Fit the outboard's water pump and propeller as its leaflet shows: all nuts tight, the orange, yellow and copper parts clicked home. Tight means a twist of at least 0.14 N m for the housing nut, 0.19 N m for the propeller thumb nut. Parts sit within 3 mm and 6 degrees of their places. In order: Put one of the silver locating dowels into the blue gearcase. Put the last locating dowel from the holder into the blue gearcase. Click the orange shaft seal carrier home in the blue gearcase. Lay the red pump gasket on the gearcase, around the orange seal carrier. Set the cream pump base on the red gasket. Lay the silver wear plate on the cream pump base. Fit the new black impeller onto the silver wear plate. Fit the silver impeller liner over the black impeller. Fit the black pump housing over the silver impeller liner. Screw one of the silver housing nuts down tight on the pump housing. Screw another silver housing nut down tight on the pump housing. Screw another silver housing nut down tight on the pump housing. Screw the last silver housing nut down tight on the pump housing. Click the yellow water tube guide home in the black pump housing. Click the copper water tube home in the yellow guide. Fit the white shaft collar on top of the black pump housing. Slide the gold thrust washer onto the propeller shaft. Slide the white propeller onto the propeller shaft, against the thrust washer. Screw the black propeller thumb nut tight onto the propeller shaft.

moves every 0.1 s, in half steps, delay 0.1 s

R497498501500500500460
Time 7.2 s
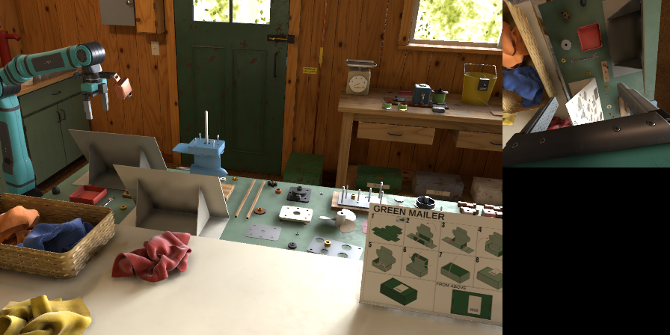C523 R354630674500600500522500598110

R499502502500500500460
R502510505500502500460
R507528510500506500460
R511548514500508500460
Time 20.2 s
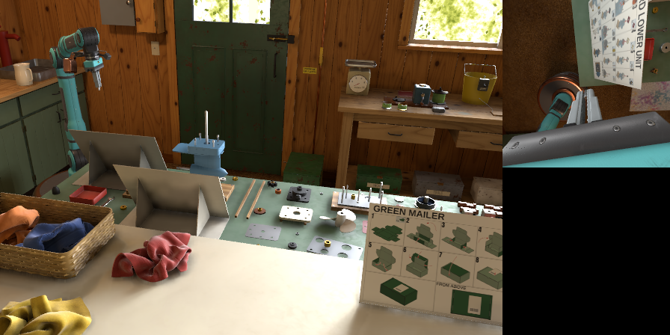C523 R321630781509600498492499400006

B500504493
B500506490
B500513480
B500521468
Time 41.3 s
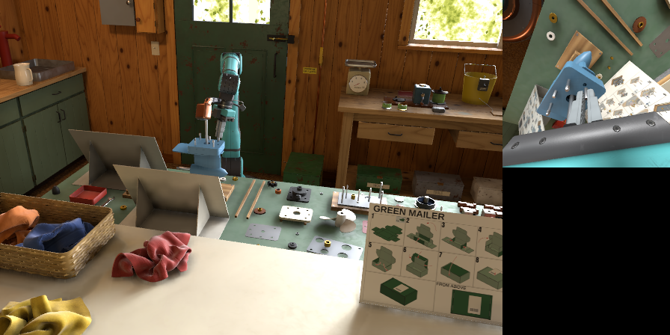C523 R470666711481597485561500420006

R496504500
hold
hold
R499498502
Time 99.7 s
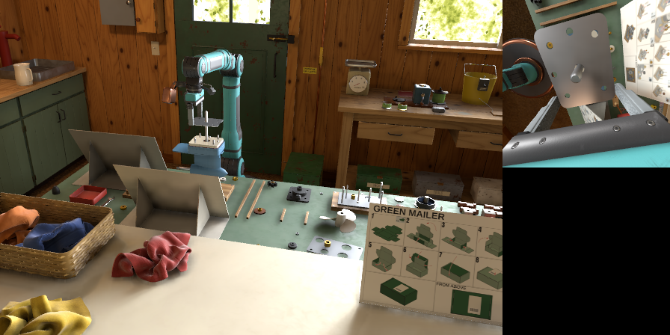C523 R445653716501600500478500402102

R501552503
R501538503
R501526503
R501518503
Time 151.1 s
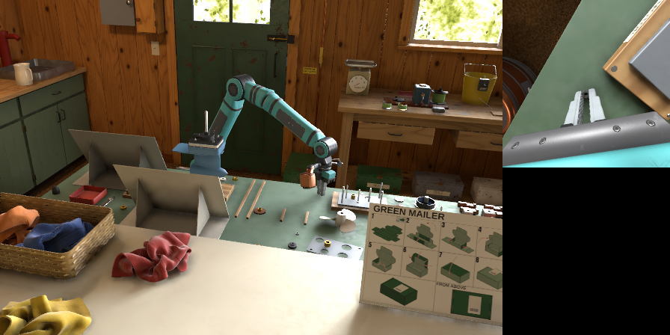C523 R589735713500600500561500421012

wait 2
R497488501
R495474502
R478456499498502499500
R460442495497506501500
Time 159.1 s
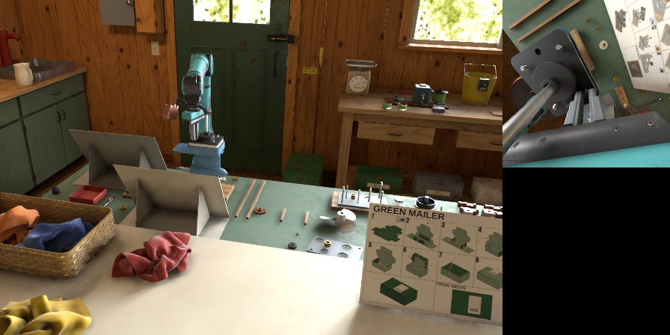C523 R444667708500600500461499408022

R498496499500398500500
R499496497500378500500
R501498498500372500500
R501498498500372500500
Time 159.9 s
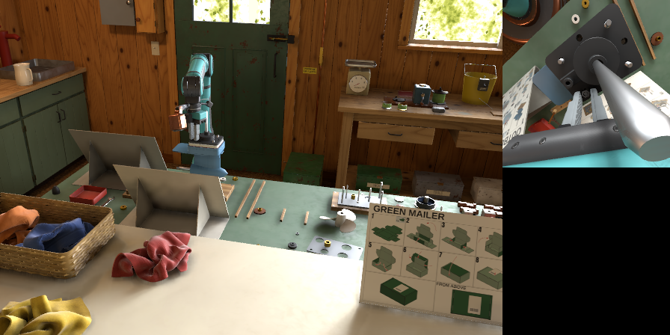C523 R445667707500600500592500460017

R502498501500436500500
R499498502500482500500
R499498502498524499490
R497498503498570499500
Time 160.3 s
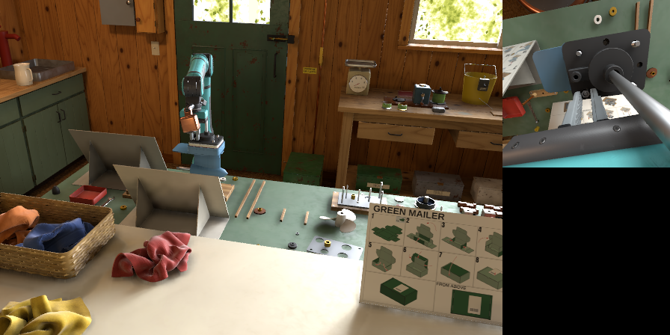C523 R445667707500600500598500479014

R496498505500604500500
R496498505500622500500
R496498505500626500500
R497498507500628500500
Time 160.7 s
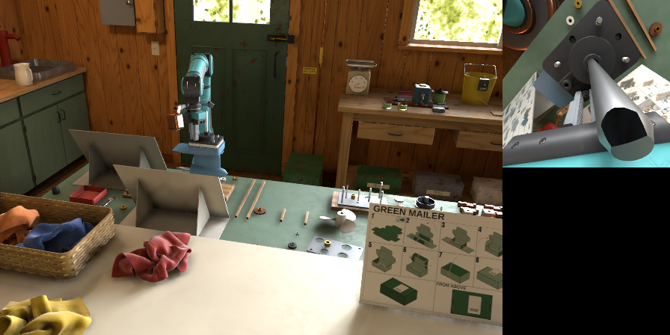C523 R444667707500600499559499419013

R497496507500628500500
R499496506500628500500
R499498506500622500500
R500498504500596500500
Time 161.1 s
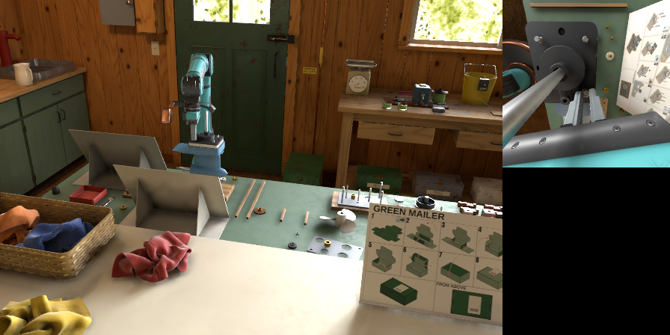C523 R444667708500600499481499402013

R500498504500562500500
R499496502502518501500
R499496502500478500510
R498496499500432500504
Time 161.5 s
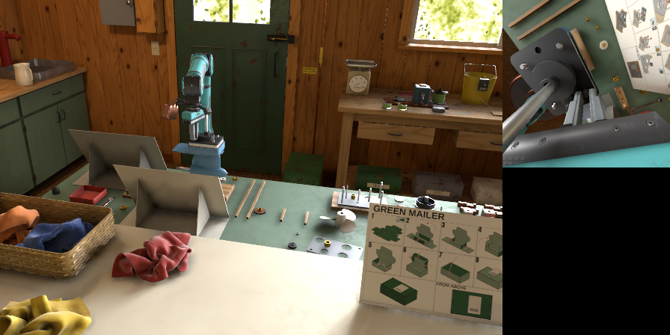C523 R444667708500600500461500408013

R499496497500396500500
R499498497500378500500
R501498498500372500500
R502498496498372499500
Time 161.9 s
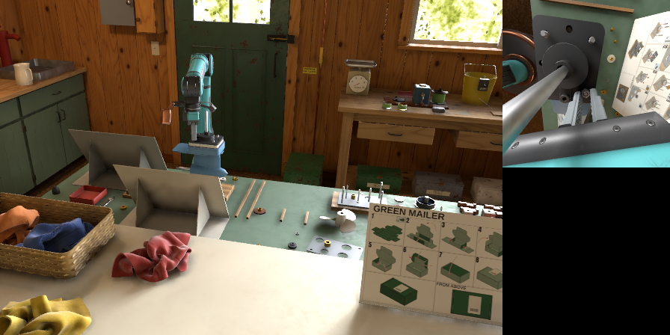C523 R444667708500600500532500405017

R503498497498372499500
R503496499498372499500
R504496502500378500500
R502498501500404500500
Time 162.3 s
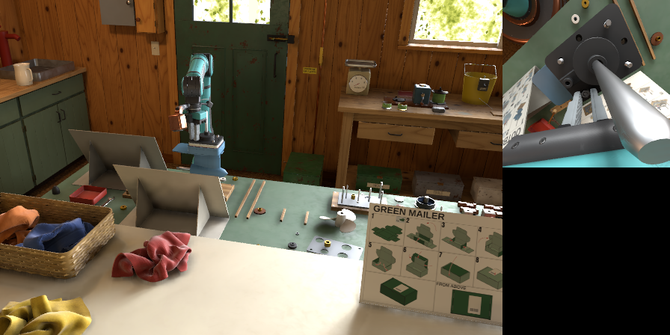C523 R445667707500600500592500460017

R502498501500438500500
R499498502498482499500
R498498504498522499490
R497498503500568500500
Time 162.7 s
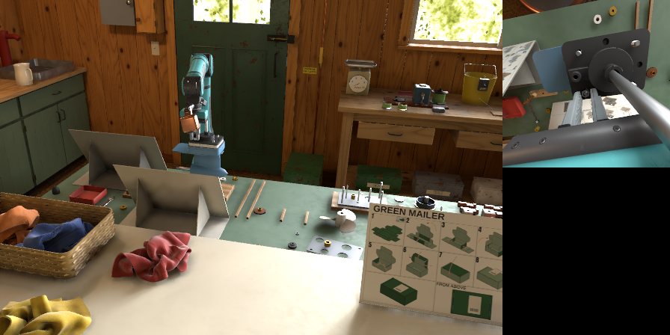C523 R445667707500600500598500480015

R497498503500604500500
R496498505500624500500
R496498505500628500500
R496498505500628500500
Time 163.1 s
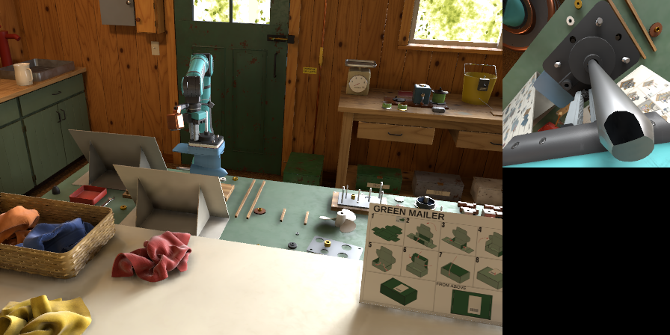C523 R444667707500600500559500419012

R498498505500628500500
R498498505500628500500
R499498506500622500500
R499498506500596500500
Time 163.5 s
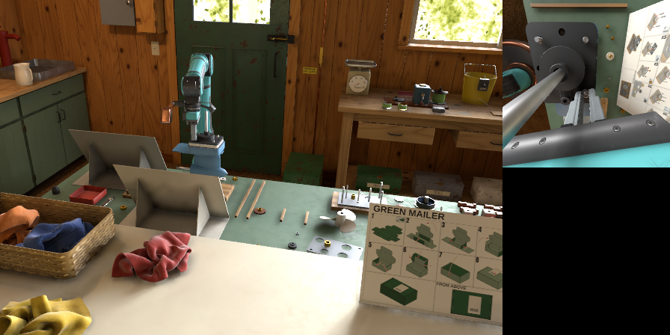C523 R444667708500600499481499402012

R500498504500562500500
R498498504500518500500
R499498502500478500510
R498498499500432500505
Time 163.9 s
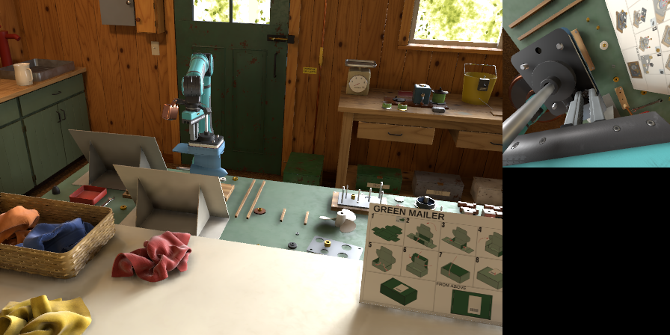C523 R444667708500600500461500408012

R499498497500396500500
R499498497499378502500
R501498498499372502500
R503498499500372500500
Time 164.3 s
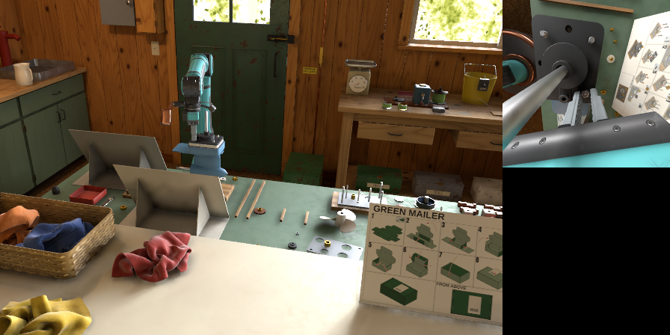C523 R444667708500600500532500405017

R503498499500372500500
R503498499498372499500
R503496499498378499500
R502496501500404500500
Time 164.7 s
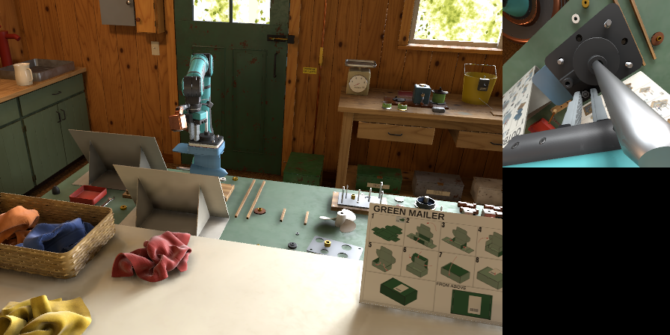C523 R445667707500600500592500460017

R502498501500438500500
R501498503500482500500
R498498504498522499490
R497498503498568499500
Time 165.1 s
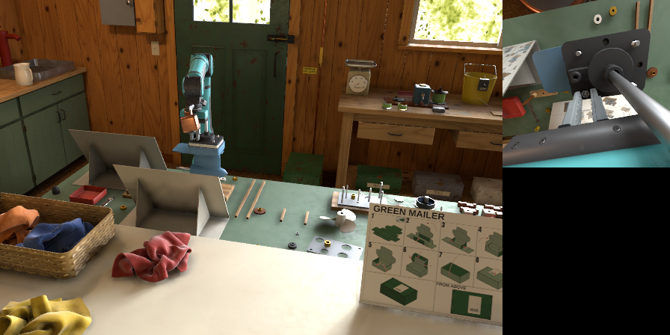C523 R445667707500600500598500480014

R496498505500604500500
R496498505500624500500
R496498505500628500500
R498498505500628500500
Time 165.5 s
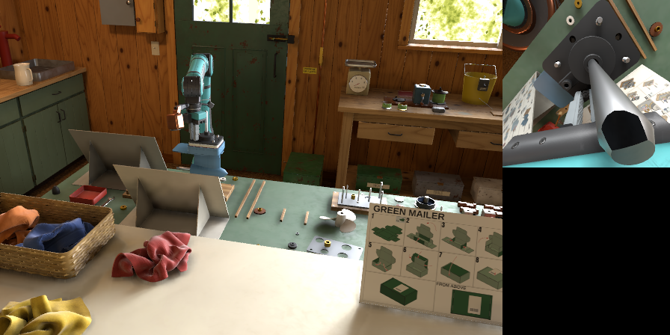C523 R444667707500600500559500419013

R498498505500628500500
R499498506500628500500
R499498506500622500500
R499498506500596500500
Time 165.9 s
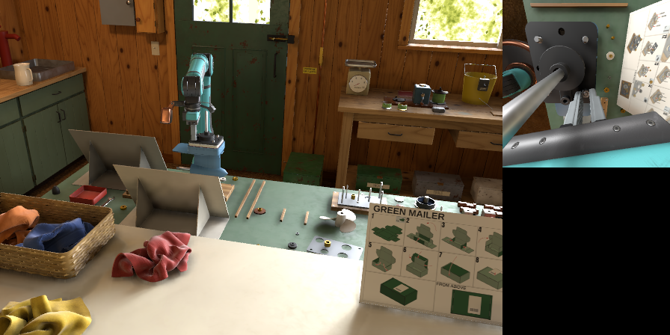C523 R444667708500600500480500402013

R500498504500564500500
R501498503500532500500
R499498502500514500500
R499498502
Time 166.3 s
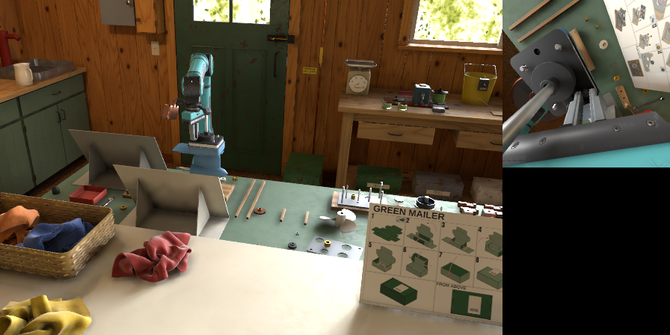C523 R444667709500600500452500412013

hold
hold
R499498502500482500500
R500498500500462500510
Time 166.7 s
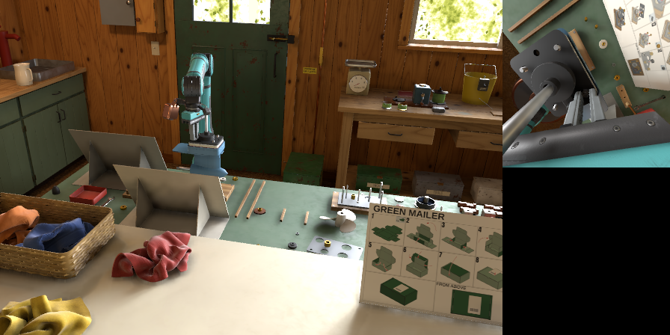C523 R444667709500600500455500411013

R498498499500428500504
R499498497500398500500
R499498497500378500500
R501498498498372499500
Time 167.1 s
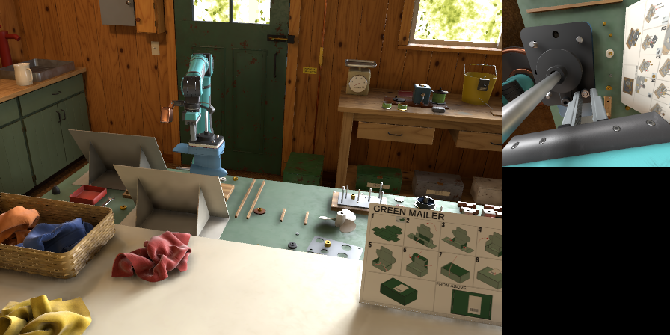C523 R444667708500600500512500401017

R503498499498372499500
R503496499498372499500
R503496499500372500500
R503498499500378500500
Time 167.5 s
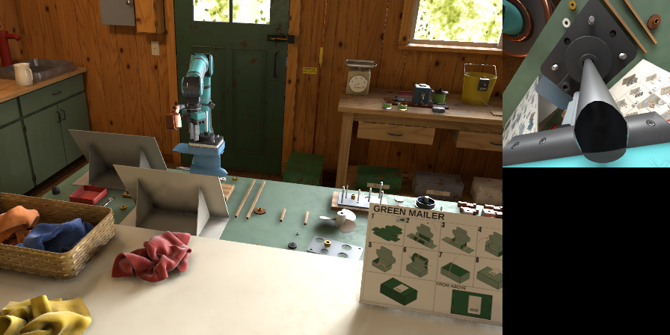C523 R445667707500600500582500443017

R502498501498404499500
R502498501498438499500
R501498503498482499500
R499498502500524500490
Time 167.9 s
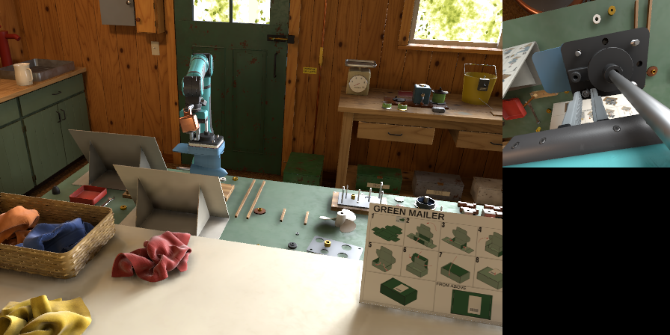C523 R445667707500600500599500485017

R497498503500570500500
R496498505500604500500
R496498505500622500500
R496498505500626500500
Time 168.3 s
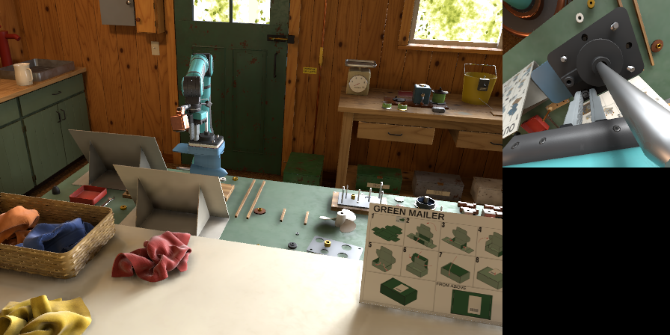C523 R444667707500600500575500433014

R498498505500628500500
R498498505500628500500
R499498506500628500500
R499498506500622500500
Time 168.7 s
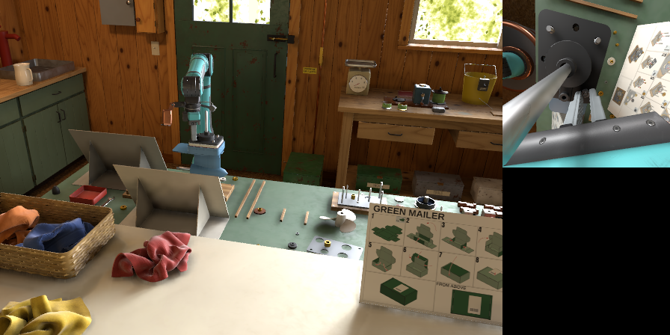C523 R444667708500600499500499400014

R500498504500596500500
R500498504500562500500
R501498503500518500500
R500498500500478500510
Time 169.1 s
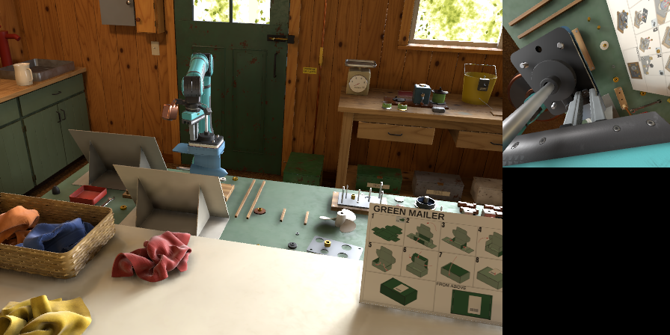C523 R444668709500600500456500410014

R498498499500432500503
R499498497500396500500
R499498497500376500500
R502498496500372500500
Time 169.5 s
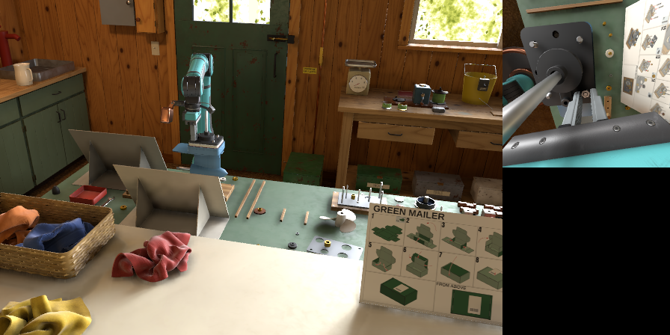C523 R444668708500600500512500401017

R503496499498372499500
R503496499498372499500
R503498499498374499500
R503498499500378500500
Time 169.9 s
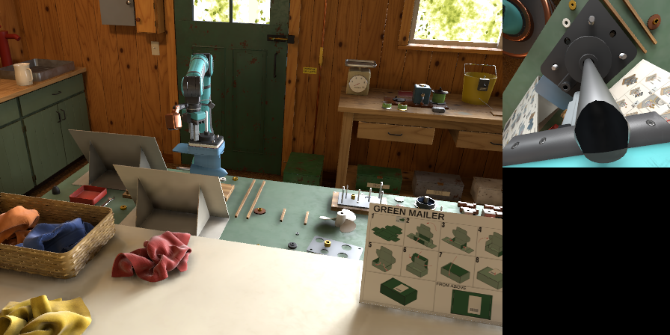C523 R444667707500600500582500442017

R504498502500404500500
R501498503500436500500
R499498502498482499500
R497498501498524499490
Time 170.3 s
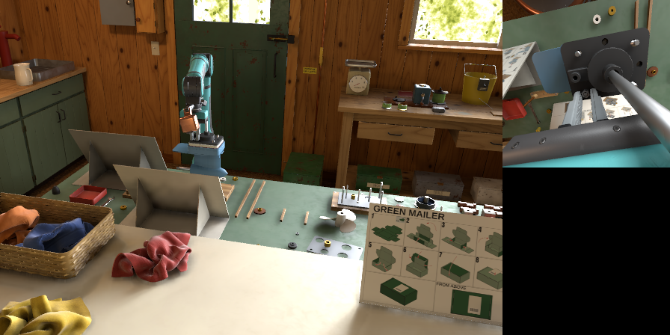C523 R445667707500600500599500485017

R497498503500570500500
R496498505500604500500
R496498505500622500500
R498498505500626500500
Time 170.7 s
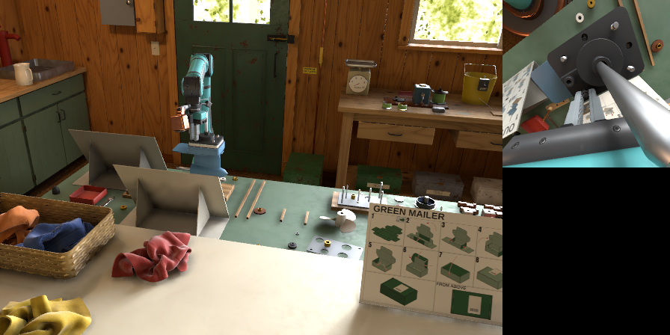C523 R444668707500600500575499433012

R497498507500628500500
R499498506500628500500
R499498506500628500500
R499498506502622501500
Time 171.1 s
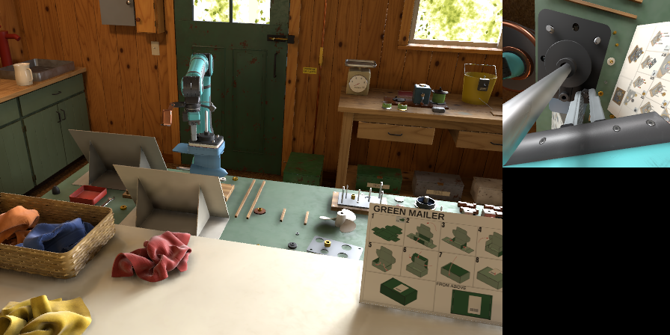C523 R444668708500600499500499400012

R500498504500596500500
R500498504500562500500
R501498503500518500500
R500498500500478500510
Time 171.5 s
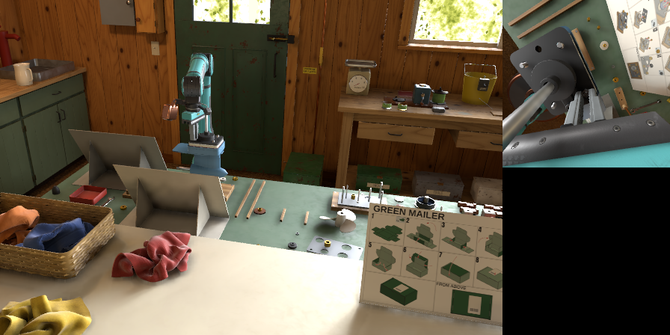C523 R444668709500600499456499410012

R501498498500432500505
R499498497500396500500
R499496497500378500500
R501496498500372500500
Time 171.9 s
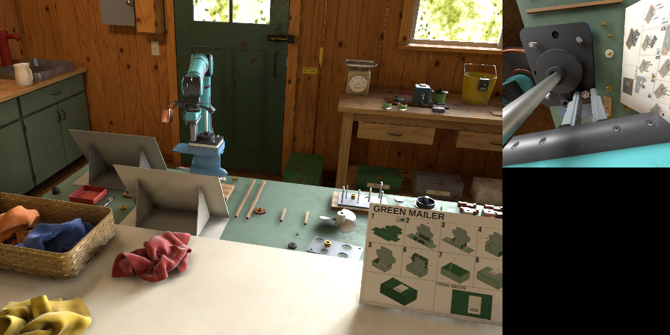C523 R444668708500600500512500401017

R503498499500372500500
R503498499500372500500
R503498499498374499500
R503498499498378499500
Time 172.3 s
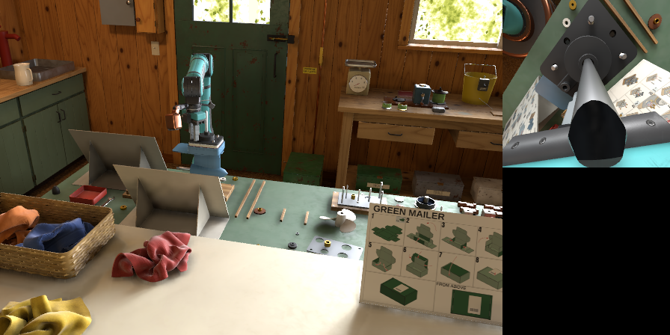C523 R445668707500600500582500442017

R504498502498404499500
R501498503500436500500
R499498502500482500500
R497498501500522500490
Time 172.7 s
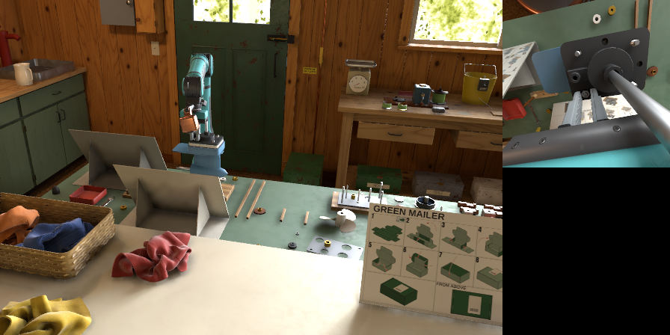C523 R445668707500600500599500485017

R497498503498570499500
R496498505498604499500
R496498505500622500500
R497498507500626500500
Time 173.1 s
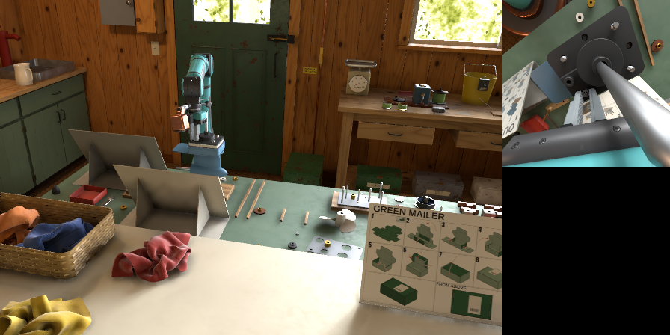C523 R444668707500600499575499434013

R497498507500628500500
R499498508500628500500
R499498506500628500500
R501498507500622500500
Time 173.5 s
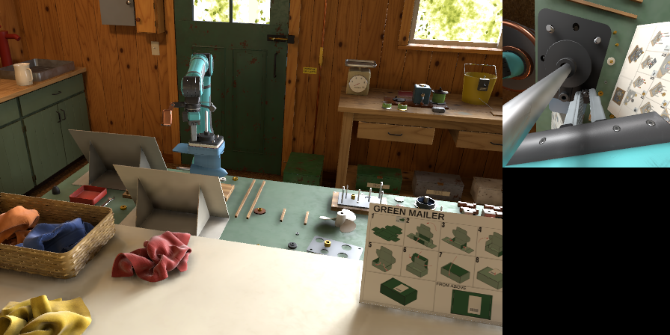C523 R444668708500600499501499400013

R502498505500596500500
R500498504501566498500
R501498503501534498500
hold
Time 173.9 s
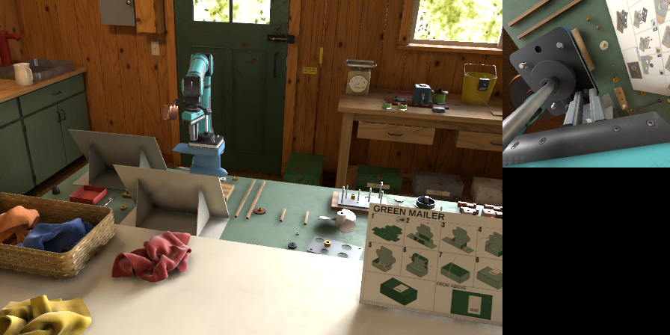C523 R444668709500600499453499412013

hold
hold
R500496500500484500500
R500496500500462500510
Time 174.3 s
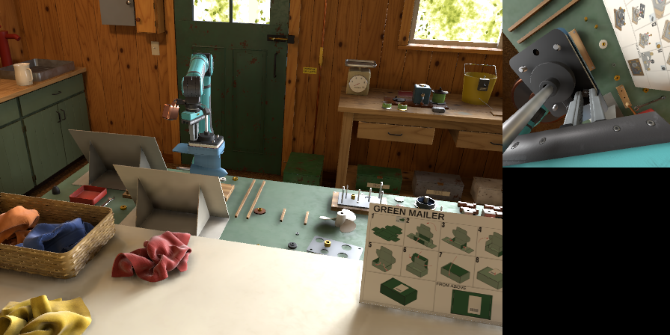C523 R444668709500600500455500411013

R499496497500426500504
R498498499500396500500
R501498498500378500500
R501498498498374499500
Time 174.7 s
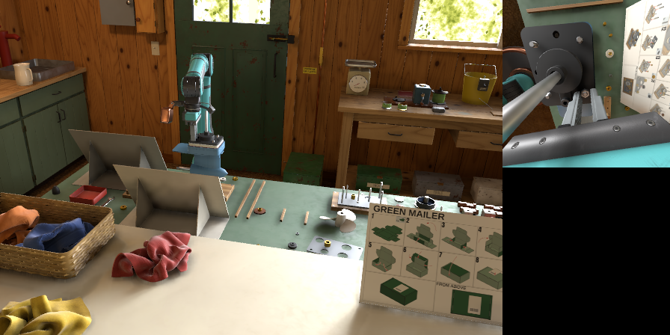C523 R444668708500600500512500401017

R503498499498374499500
R503498499498372499500
R503498499499372502500
R503498499500378500500
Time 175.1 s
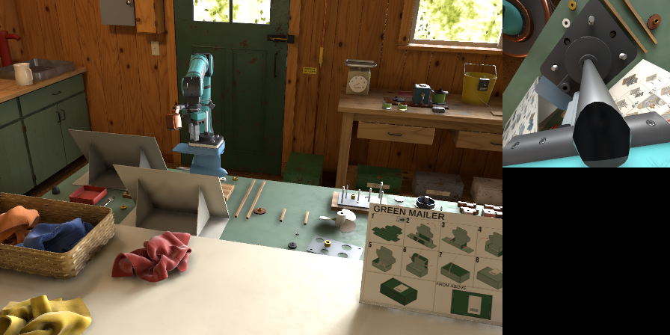C523 R445668707500600500582500443017

R502498501500404500500
R502498501498438499500
R501498503498482499500
R498498504498522499490
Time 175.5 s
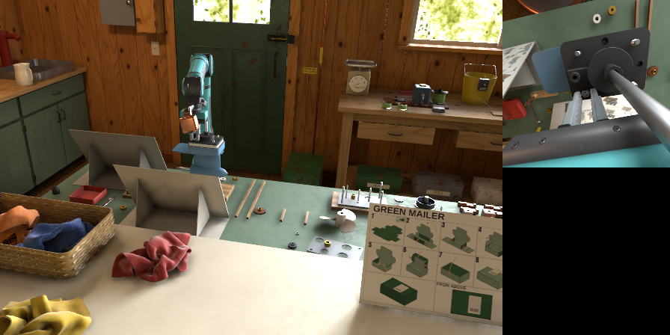C523 R445668707500600500599500485017

R497498503500568500500
R494496504500604500500
R496498505500624500500
R496498505500626500500
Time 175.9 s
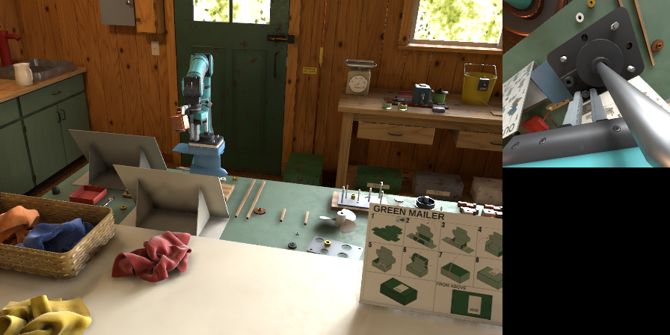C523 R444668707500600500574500433013

R498498505500626500500
R499498506500628500500
R499498506500628500500
R499498506500622500500
